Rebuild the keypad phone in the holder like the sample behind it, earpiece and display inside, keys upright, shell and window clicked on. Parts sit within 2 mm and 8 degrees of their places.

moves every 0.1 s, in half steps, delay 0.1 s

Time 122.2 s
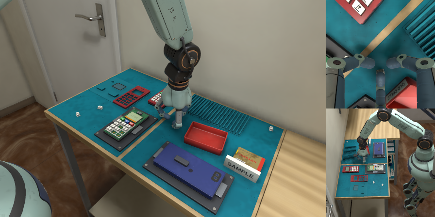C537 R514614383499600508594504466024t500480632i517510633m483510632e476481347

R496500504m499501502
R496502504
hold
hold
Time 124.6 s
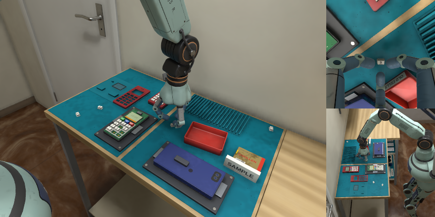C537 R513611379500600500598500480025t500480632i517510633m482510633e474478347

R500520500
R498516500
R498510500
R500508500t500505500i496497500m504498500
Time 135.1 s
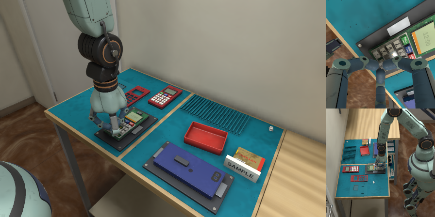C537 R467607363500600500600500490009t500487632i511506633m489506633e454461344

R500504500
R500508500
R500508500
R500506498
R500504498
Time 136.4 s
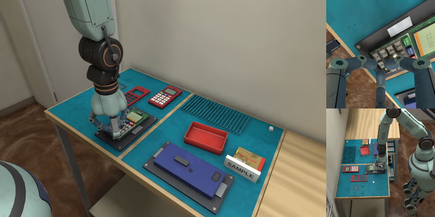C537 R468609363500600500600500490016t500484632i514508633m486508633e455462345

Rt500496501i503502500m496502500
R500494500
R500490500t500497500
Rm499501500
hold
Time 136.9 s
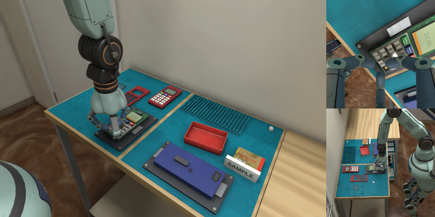C537 R468607363500600500600500490024t500480633i517510633m483510633e454461345

hold
R500492500
R500482502
R495478510500496500500
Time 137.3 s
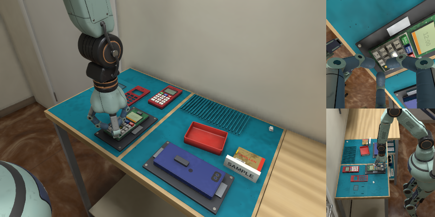C537 R468606363500600500600500490024t500480632i517510633m483510633e454461344

R488482523500494500500
R474490546500488500500
R461496569500482500500
R454500586500476500500
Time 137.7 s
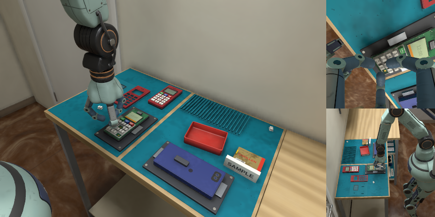C537 R464603370500600500600500498024t500480632i517510633m483510633e449459344

R449502594500474500500
R449504594502474500500
R452510586502476502500
R463522567502482502500
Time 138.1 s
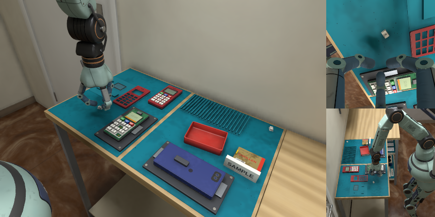C537 R453603390501600500599499517024t500480632i517510633m483510633e442462353

R474532546500488500500
R488530523500494500500
R495522508
R500512500
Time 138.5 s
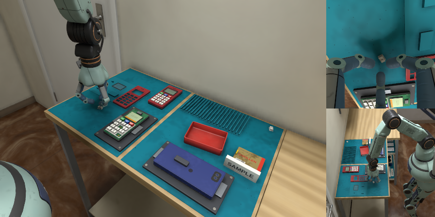C537 R448609398500600499597500524024t500480632i517510633m483510633e439469361

R500504500502500500500
hold
hold
R502508498500498500500
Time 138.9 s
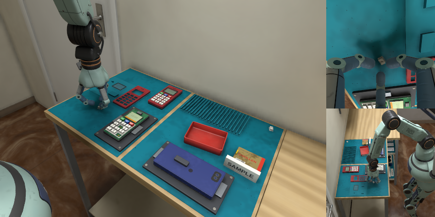C537 R448610399500600500597500524024t500480632i517510633m483510633e439470362

R502516498
R500518500
R500516500
R500512500500498500500
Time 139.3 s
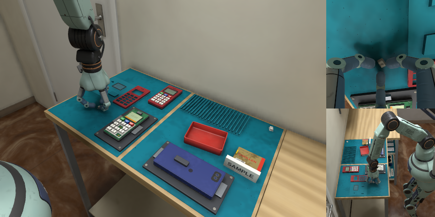C537 R448614398500600500597500525024t500480632i517510633m483510633e440472363

R500508500t500505501i495497500m505497500
hold
R500502500t500505500
Rt500505499i495497499m505497499
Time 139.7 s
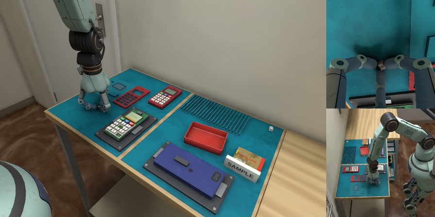C537 R448615398500600500597500526015t500484633i513508633m486508633e440473364

Rt500505500i495497500m505497500
Rt500504500
Rt500500499i498499498m502499498
Rt500502497i495497495m505497495
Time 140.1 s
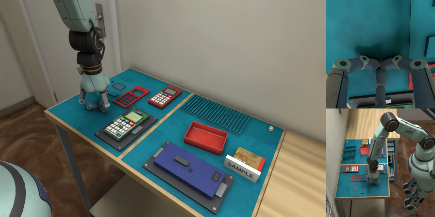C537 R448615398500600500597500526010t500487634i511506634m489506634e440473364

R500500500
R500492500m504499497
R502482498
R505468490500502500500t500504497i494497496m505498497
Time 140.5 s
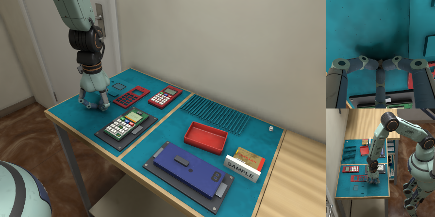C537 R448614398500600500597500526009t500487632i511506632m490506632e440473364

R512458481500506500500i494496495
R526458458500512500500i494496496
R541464434500518500500
R552476415500522500500i494496495m505497496
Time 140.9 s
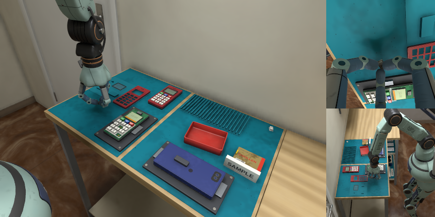C537 R452605391500600500598500520009t500487632i511506632m490506632e441466357

R560488403500526500500
R560496401498526500500
R557500405498524500500t500505497i493495495m506497496
R548508422498520500500t500506496i492495494m507497495
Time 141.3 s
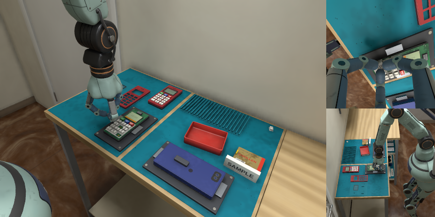C537 R465603371500600500600500501009t500486632i511506632m490506632e448460346

R536514443498516498500i492494494m508496495
R519518468498508498500
R507518487
R502510496m507496495
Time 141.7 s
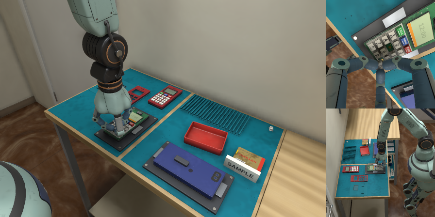C537 R471606360500600500600500491009t500486632i511506632m490506632e455460342

R500502500500502500500
R500500500
R500500500500500500500
hold
R500504500
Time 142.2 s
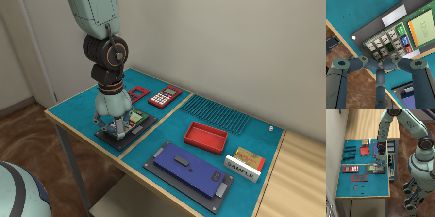C537 R471607360500600500600500491009t500486632i511506632m490506632e456461342

R502508500
R502508500
R502506500500498500500
R502504500
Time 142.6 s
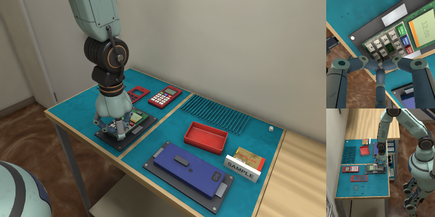C537 R471608360500600500600500491009t500486632i511506632m490506632e457462343

Rt500505496i494495495m505497496
R500502500t500502499i498498499m502499499
Rt500499500i501501500m499501500
Rt500497500i503502500m497502500
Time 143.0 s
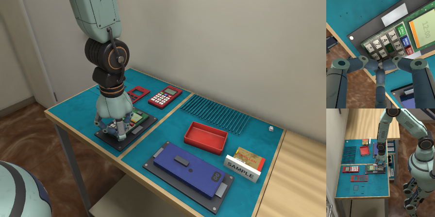C537 R472609360500600500600500492009t500486632i511506632m490506632e457462343

Rt500496500
Rt500497500i503502500m496502500
Rt500499500
hold
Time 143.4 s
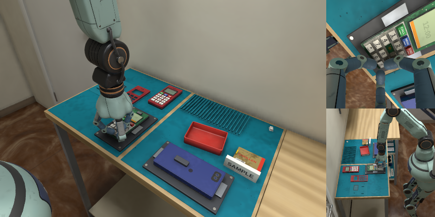C537 R472609360500600500600500492016t500483632i514508632m487507632e457462344

Rt500497500i503502500m497502500
R500494500
R500490500
hold
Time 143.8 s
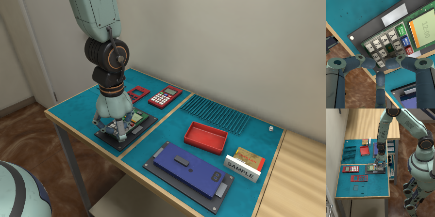C537 R472608360500600500600500492022t500480632i516510632m484509632e457462343

hold
hold
R500490500
R500480500
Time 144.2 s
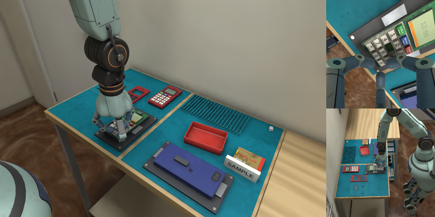C537 R472607360500600500600500492024t500480632i517510632m483510632e457461343

R506468503500494500500
R514458505500484500500
R527454511500466500500
R539458516500448500500
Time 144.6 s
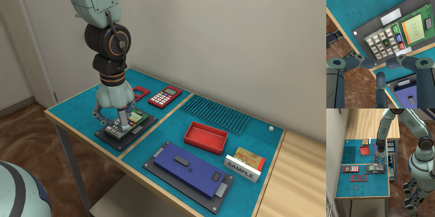C537 R474599361500600500600500501024t500480632i517510632m483510632e453457338

R550470519500434500500
R556482521500426500500
R560492524500422500500
R560498524500422498500
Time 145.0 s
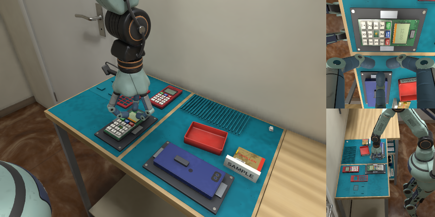C537 R485593365500600500587500549024t500480632i517510632m483510632e454455335

R558500522500424498500
R556500521498424498500
R554502521500428498500
R548502519500434500500
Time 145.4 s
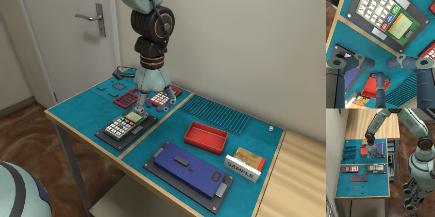C537 R498593370500600500546500589024t500480632i517510632m483510632e460459337

R533500513500452500500
R521500508500472498500
R510500505500488498500
hold
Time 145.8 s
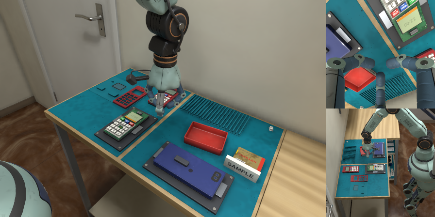C537 R504593372500600500517500599024t500480632i517510632m483510632e464463338

hold
R500500500500500500500
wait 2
B500497500
B501491500
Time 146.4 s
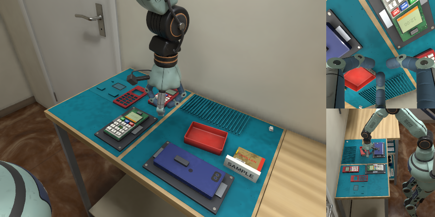C537 R505593372500600500516500599024t500480632i517510632m483510632e464463338

B501484501
B501478501
B502473501
R500500498 B502470500
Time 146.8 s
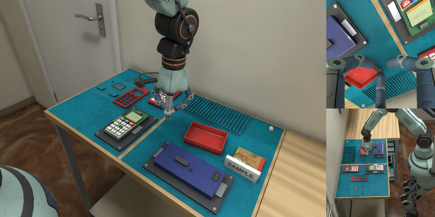C537 R511593369500600500516500599024t500480632i517510632m483510632e469463335

B502467501
B503466501
B503466501
B502468501
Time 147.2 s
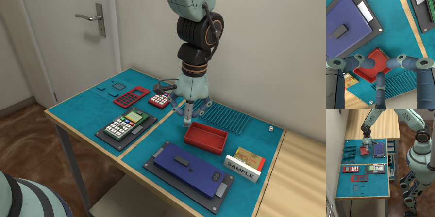C537 R523593361500600500516500599024t500480632i517510632m483510632e481463328

B502471501
B502476501
B501481500
B501487500
